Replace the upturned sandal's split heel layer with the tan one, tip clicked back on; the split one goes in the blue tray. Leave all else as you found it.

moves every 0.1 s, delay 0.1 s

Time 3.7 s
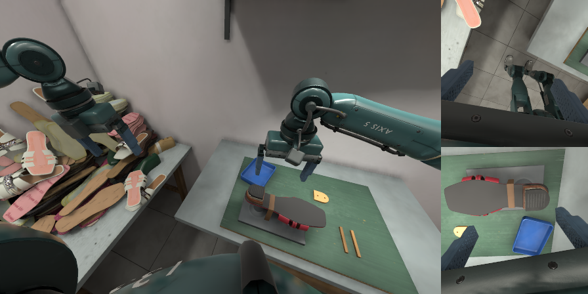C539 R542581317500600499402500518110e607541284 L432566323516599506598485487110e374517264

L497520500500508491500e491544497
L505522501500511491500e495544503
Re500500501 L513523502500514490500e500543509
L521523502501517491500e504544514
L530520503502519492500e510540523
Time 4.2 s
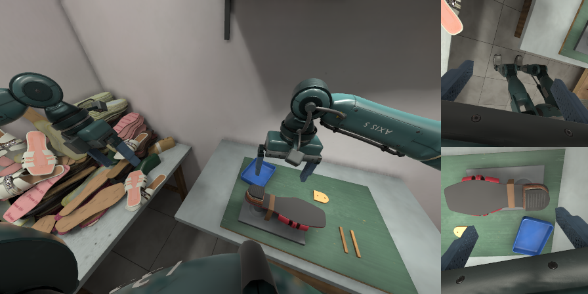C539 R542582317500600499402500518110e607542284 L433578323534594501590468471110e370541264

L536518503502521493500e515537529
L541514504504523494500e519533532
L546511502505525495500e523526536
L548507501506527497500e527520539
L548504500507528499500e529512540
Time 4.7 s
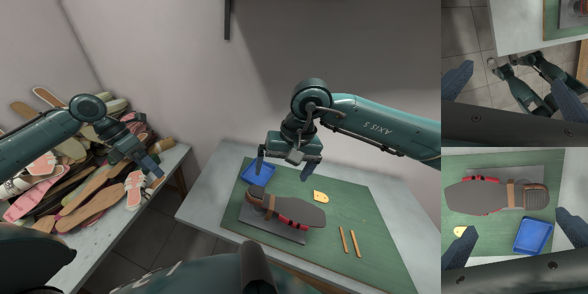C539 R542581317500600499402500518110e607542284 L453586325544589490566461436110e379560279

L546502498507528501500e531505540
L543500496508527502500e533499538
L541499495509527504500e533493536
L536498495510526505500e532488532
L531497495510524506500e533485529
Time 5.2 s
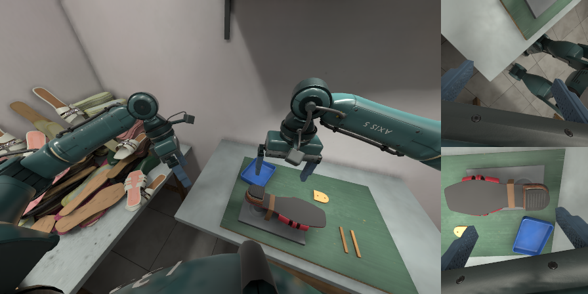C539 R542581317500600499402500518110e607542284 L477587323534592482523473407110e396562301

L527497495509522507500e532482526
L523497496509520508500e529481522
L519497497509519508500e526480518
L515498498508516507500e523481514
L512498499507514507500e520483511
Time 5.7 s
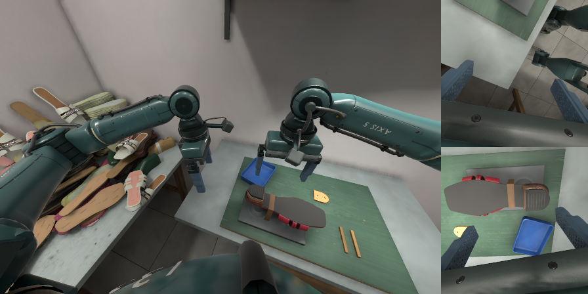C539 R542581317500600499402500518110e607542284 L491586321514598489485491401110e413552314

L509498499507512506500e517484508
L507498500506509505500e513486506
L504499500504506504500e510490504
L502499500502504503500e509494503
L502499500501502502500
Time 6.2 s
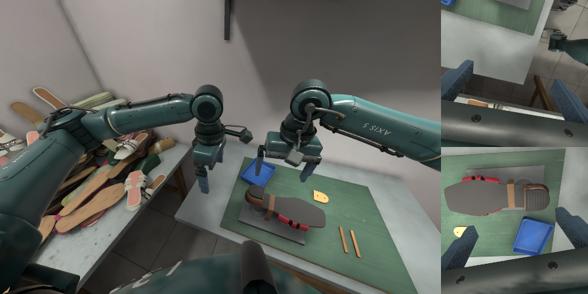C539 R542582317500600499402500518110e607542284 L496586321501600499466499406110e421545318

hold
hold
hold
hold
hold
R508502498500503500460e508493494 L500500500500500500460
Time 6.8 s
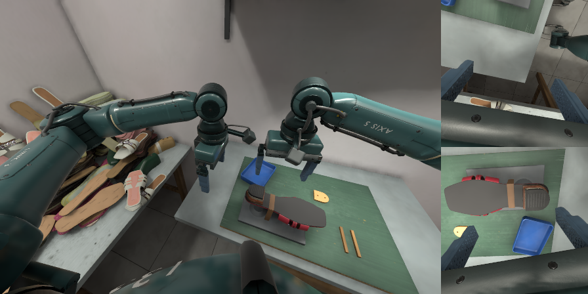C539 R542581317500600499402500518110e607542284 L496585321500600500465500406110e423543319

R516504496500508500460e513489488 L500500500500500500460
R520505496500513500460e516492485 L500500500500500500460
R521506496500516500467 L501501500500500500466
R521506496500517500500 L508503500
R521506495500517500500 L517505499
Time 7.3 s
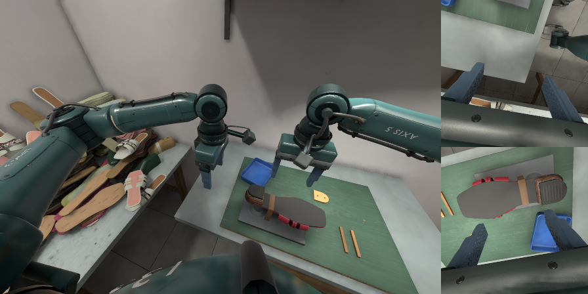C539 R551584315500600499407500538077e614539278 L497585321500600500465500406078e423543319

R521506495500518500500 L529509498
R521506496501518500500 L538512499
R521506496501517500500 L544514499
R521506495500517500500 L545514498501501499500
R521505495500518500500 L544514497
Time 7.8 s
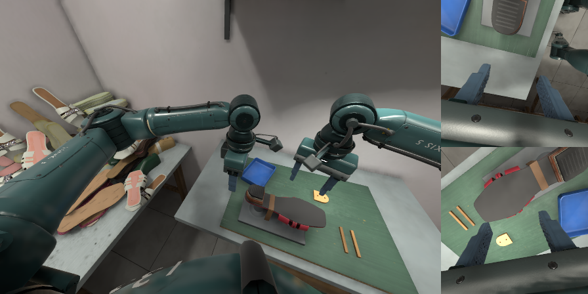C539 R562587312500600500425500566066e621541269 L515591320499600500464500407066e439546322

R521505496500517500500 L539513498
R519505496500513500500 L529509499
R516504497500508500500 L519506499
R509502498 L509503500
R503501499500501500500
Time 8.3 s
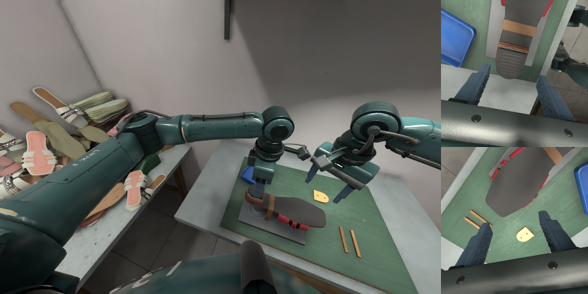C539 R572590310500600500442500582066e627542260 L531596319500600500464500407066e456548321

L500500500
hold
L500501500500500500496
L500507502
L499515504
L499520504
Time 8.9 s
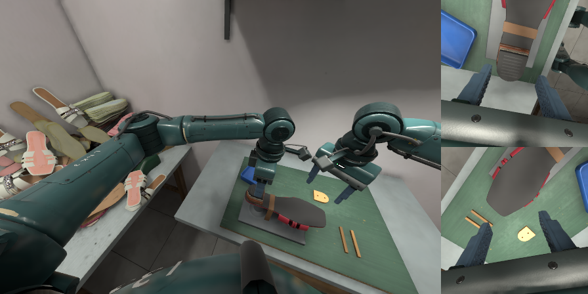C539 R572590310500600500443500582066e627542259 L532597319500600501464501407062e456549321

L500520503499501500500e499507499
L500515502
L500509500500500500500
L500504500
L500501500
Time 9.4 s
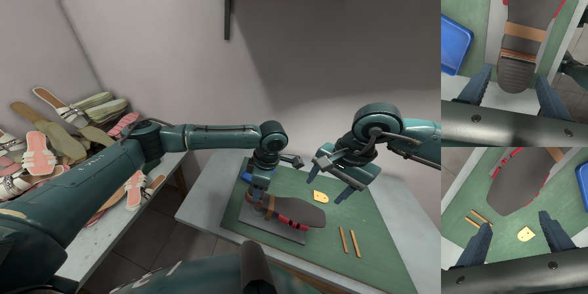C539 R572590310500600500442500582066e627542259 L531606321500600500463500407062e456553320

hold
L500500500500500500473
hold
hold
hold
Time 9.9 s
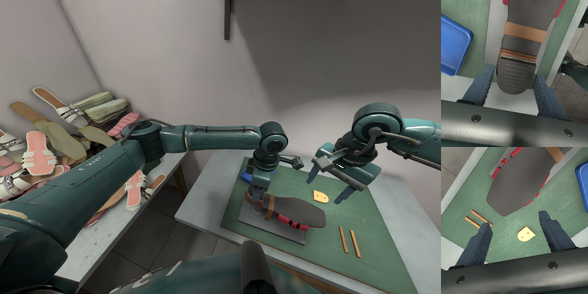C539 R572590310500600500442500582066e627542259 L531607321500600500463500407051e456553320

hold
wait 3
L500497500
L500494500
L500491500
L500488500
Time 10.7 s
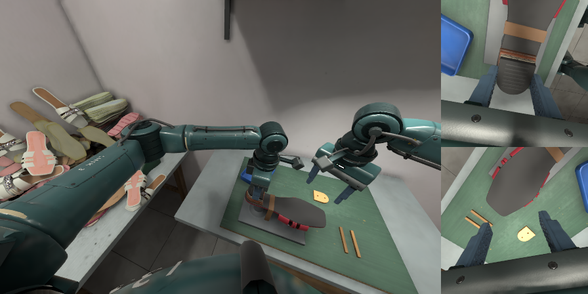C539 R572590310500600500442500582066e627542259 L531606320500600500463500407046e456553320

hold
hold
hold
hold
hold
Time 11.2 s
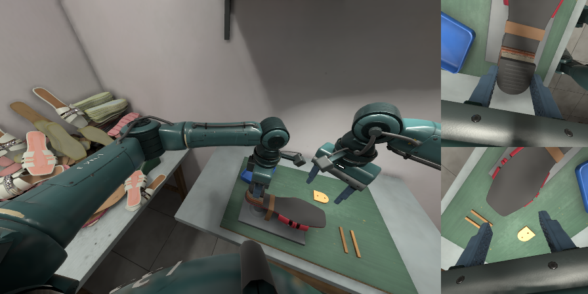C539 R572590310500600500442500582066e627542259 L531603321500600500463500407046e456552320

hold
R492502502500503500500 L499490500
R484503504500506500500 L496480501
R479504506500511500500 L485473507
R478505506500515500500 L472473512
R477505506500517500500 L460481517
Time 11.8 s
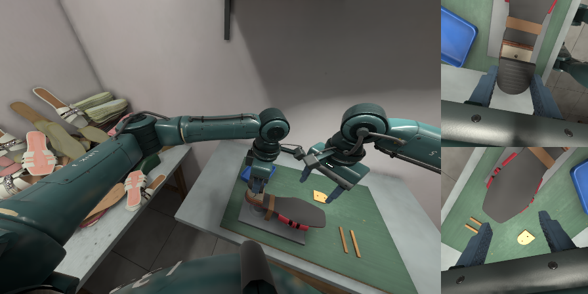C539 R567591312500600500450500587066e624543264 L529596322500600500463500407046e453548321

R478505506500517500500 L453492520
R478505506500517500500 L449500521e453497497
R478505505500517500500e488499516 L450502520
R478504505501517500500e488499515 L452502520
R479503506501517500500 L456504518
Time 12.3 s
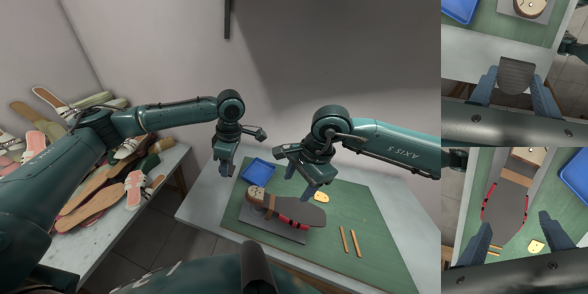C539 R555593314500600499480501598066e617544274 L504591332500600500463500407046e430545320

R478505506500517501500 L468509513
R478505506500517501500 L481510508
R479505505500517500500 L492506504
R479505505500517500500
R478505506500518501500 L500500500
